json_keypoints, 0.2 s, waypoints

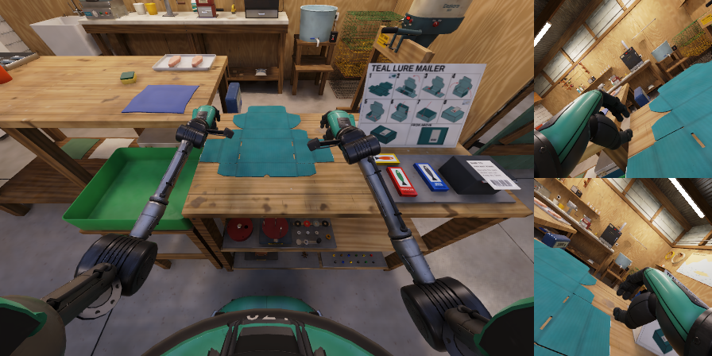R 628 -201 128, 61 0 -80, 80 0 61, 21, tips 15 28 124, 23 65 125, 6 65 125, -10 40 66, -21 39 60. L 728 200 90, 61 1 -79, -79 0 -61, 21, tips 15 -29 125, 24 -65 126, 6 -65 125, -10 -40 66, -21 -39 60. Base. Head 0 46. Camera 116 0 496, 64 0 -77, 0 -100 0
{"right": {"points": [555.4, -200.7, 223.9, 611.7, -200.9, 115.9, 644.6, -200.8, 141.0], "thumb": [14.8, 28.3, 124.1], "index": [23.5, 64.6, 125.0], "middle": [6.3, 64.7, 125.0], "ring": [-9.9, 40.1, 66.2], "little": [-21.0, 39.0, 59.6]}, "left": {"points": [654.8, 199.4, 185.4, 712.1, 200.5, 78.0, 744.3, 200.5, 102.9], "thumb": [14.8, -29.1, 124.6], "index": [24.0, -64.8, 125.7], "middle": [6.0, -65.0, 125.0], "ring": [-9.8, -40.1, 66.1], "little": [-21.4, -38.9, 59.5]}, "base": [0.0, 0.0, 0.000], "head": [-0.002, 0.798]}

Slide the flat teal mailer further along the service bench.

{"right": {"points": [564.0, -201.3, 217.2, 620.4, -201.4, 109.3, 653.1, -201.4, 134.3], "thumb": [14.7, 28.0, 124.1], "middle": [6.3, 64.1, 125.3], "ring": [-10.1, 40.1, 66.7], "little": [-20.7, 39.0, 59.5]}, "left": {"points": [656.4, 198.9, 174.7, 713.6, 200.0, 67.3, 746.0, 199.9, 92.3], "thumb": [14.7, -29.2, 124.6], "index": [24.0, -64.9, 125.7], "middle": [6.0, -65.2, 125.0], "ring": [-9.8, -40.2, 66.3], "little": [-21.2, -38.9, 59.5]}, "base": [-0.1, 0.1, 0.000]}
